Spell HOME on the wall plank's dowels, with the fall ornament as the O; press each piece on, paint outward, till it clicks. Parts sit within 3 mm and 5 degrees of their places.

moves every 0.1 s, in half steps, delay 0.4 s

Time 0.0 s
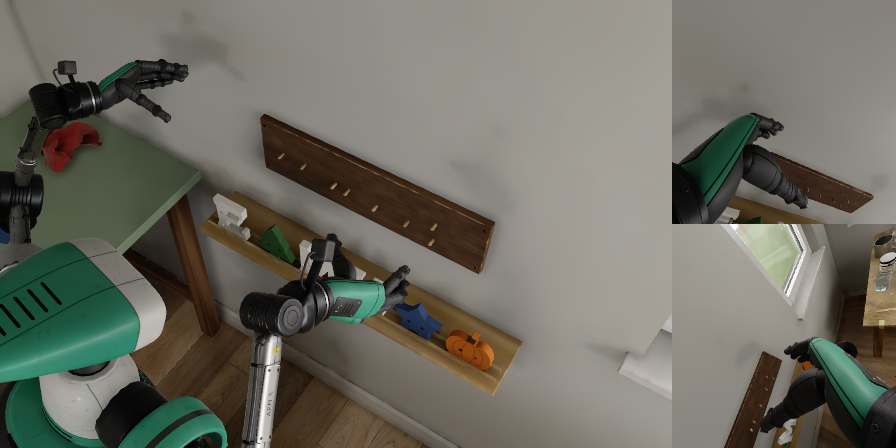C552 R509718405514537592589537472096t515488623i521606624m504606625r487607622l472604602e463745303 L420728507593534489484513402096t515512623i521394624m504394625r487393622l472396602e328789498

hold
B499499506
B498498521
B496496539
B495495550
B495494548
B496496536
B498498517
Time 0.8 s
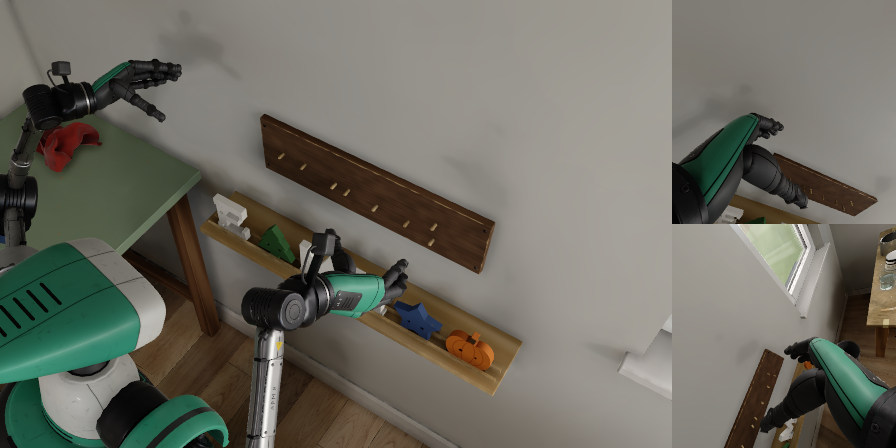C552 R508718409510537592590537475096t515488623i521606624m504606625r487607622l472604602e465745305 L415728508594534492487513402096t515512623i521394624m504394625r487393622l472396602e325789496

hold
hold
hold
hold
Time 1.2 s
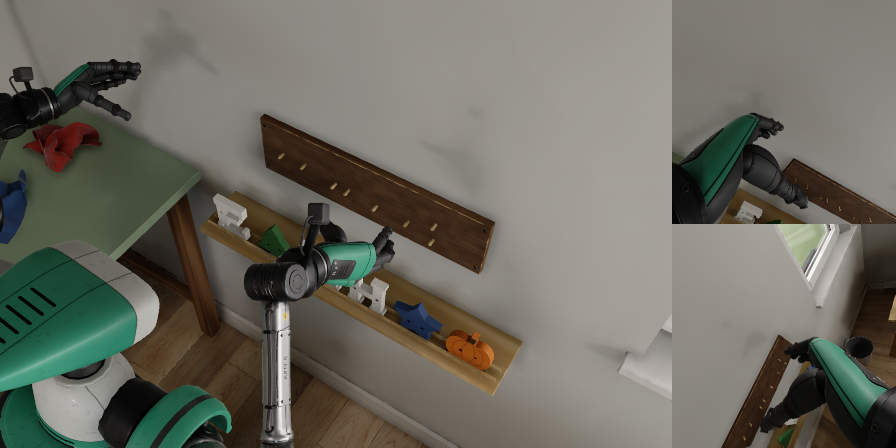C552 R503718422499537593592536486096t515488623i521606624m504606625r487607622l472604602e474745314 L398728508594534504500513401096t515512623i521394624m504394625r487393622l472396602e310789485

L499498498
hold
hold
hold
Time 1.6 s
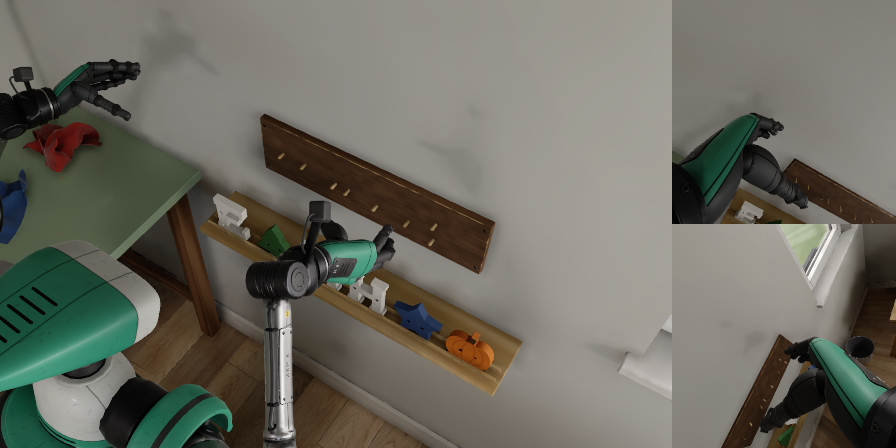C552 R503718422499537593592536486096t515488623i521606624m504606625r487607622l472604602e475745314 L399728509594534504500513401096t515512623i521394624m504394625r487393622l472396602e309789485

Re511506505
Re521512509
R502500499t500501501i500499501m500498500r500498500l500499501e527514510
R510516500502502499500t500505501i500498501m500499500e525522504
R522536499502504496500t500501500m500499500r500499500e524532495
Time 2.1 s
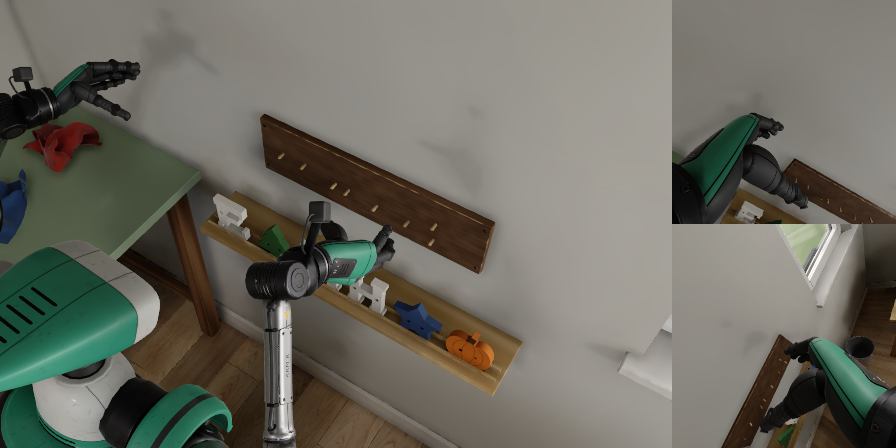C552 R503718422499537593592536486096t515488623i521606624m504606625r487607622l472604602e475745314 L399728509594534504500513401096t515512623i521394624m504394625r487393622l472396602e309789485

R536562499503508493500t500501500m500498500r500499500l500499501e532552490
R546578499501510492500t500499500m500499500e543570492
R552592500503510490500e552590500
R554594501503512490500l500501499e558608513
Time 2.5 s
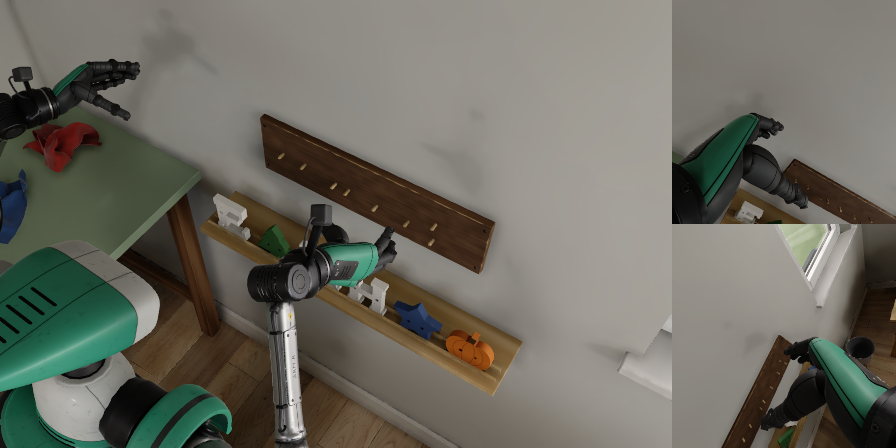C552 R504721422500537593592536486096t515491624i521604625m504605625r488605622l472603603e479748316 L399728509594534504500513401096t515512623i521394624m504394625r487393622l472396602e309789485

R546578502503510493500
R536560502501508494500
R527548503501506494500
R525550504501506494500
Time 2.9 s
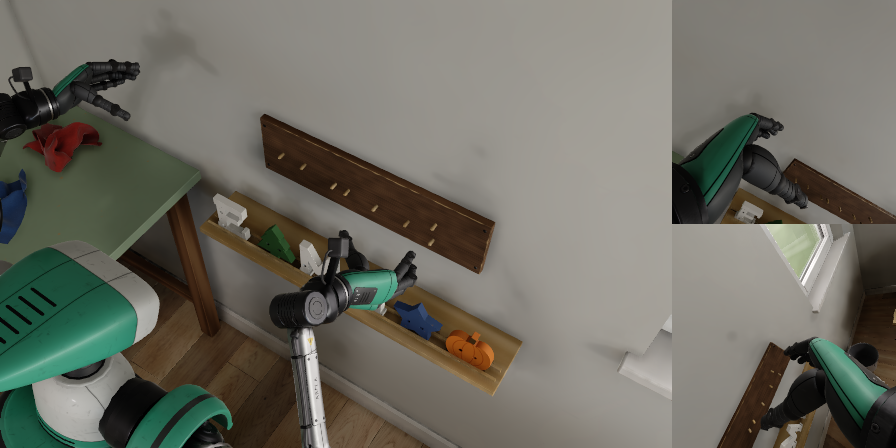C552 R514738422509535593593530480096t515490624i521604625m504604625r488604622l472601604e488763314 L399728509594534504500513401096t515512623i521394624m504394625r487393622l472396602e309789485

R535568505501508494500
R546588502503512493500
R545600505503514490500
R538606512503514490500
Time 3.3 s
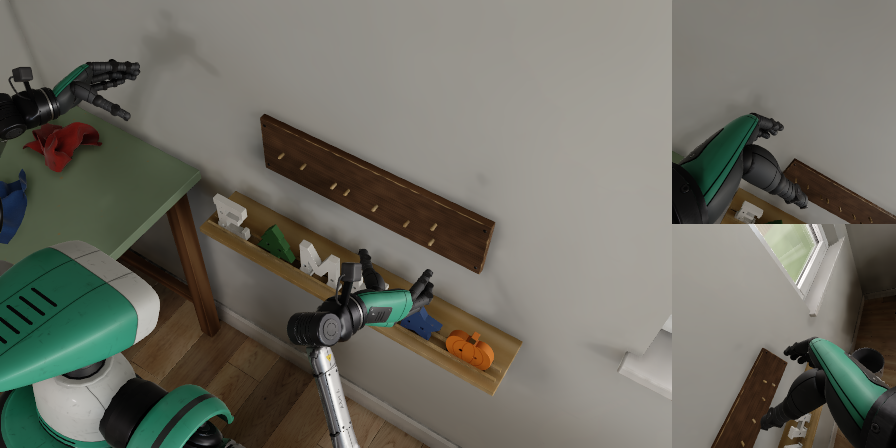C552 R521750422514532593594526477096t515490624i521604625m504604625r488604622l473600605e501789327 L399728509594534504500513401096t515512623i521394624m504394625r487393622l472396602e309789485

R522606521502514489500
R508604531502514489500
R497600544503514490500
R488596555503512490500
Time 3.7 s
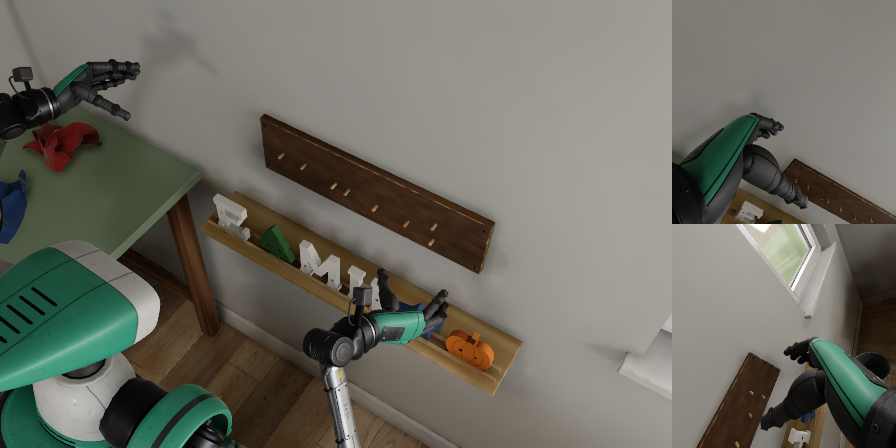C552 R529766424522530593593522471096t515490624i521604625m504604625r488604622l473600605e500815337 L399728509594534504500513401096t515512623i521394624m504394625r487393622l472396602e309789485

R473592559503512490500
R457588557503510490500
R444582552503510490500
R435578546503510493500
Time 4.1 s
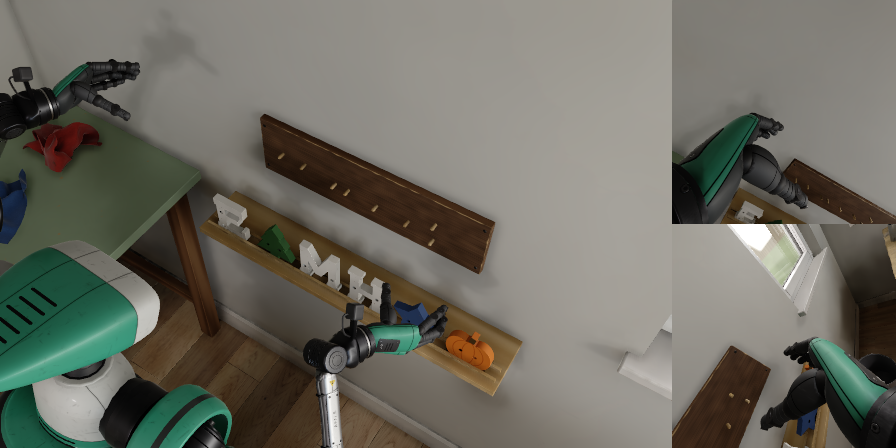C552 R532787430532526591592515463096t515490624i521604625m504604625r488604622l473600605e490831336 L399728509594534504500513401096t515512623i521394624m504394625r487393622l472396602e309789485

R435576546503508493500e471538535
R443578551503508490500e469536539
R451584552503510490500e463538541
R455590551503510490500e459536542
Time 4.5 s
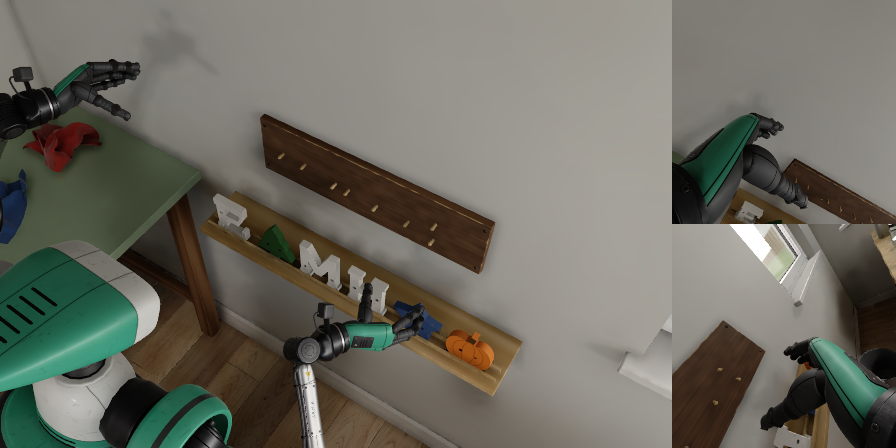C552 R522808443542521588589509455096t515490624i521604625m504604625r488604622l473600605e485839339 L399728509594534504500513401096t515512623i521394624m504394625r487393622l472396602e309789485

R464590543503510490500e460530533
R473588534503510490500e465524527
R483572524503508493500
R490550517502504496500
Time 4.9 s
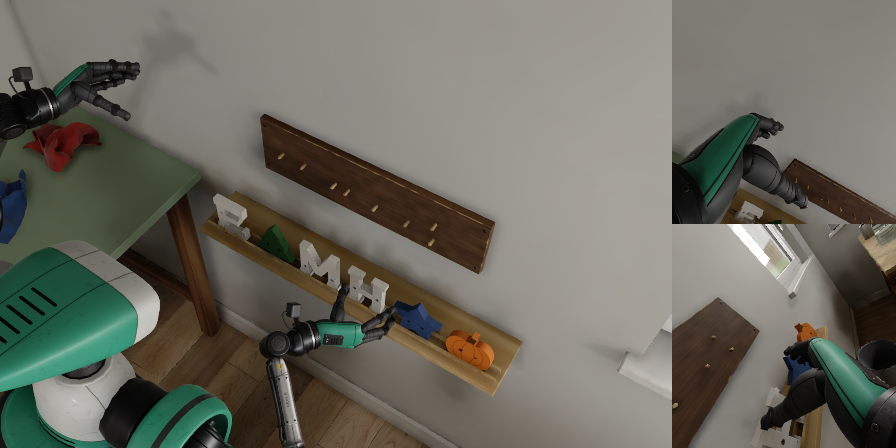C552 R510825454549516586586505449096t515490624i521604625m504604625r488604622l473600605e478847348 L399728509594534504500513401096t515512623i521394624m504394625r487393622l472396602e309789485

R496526508
hold
hold
hold
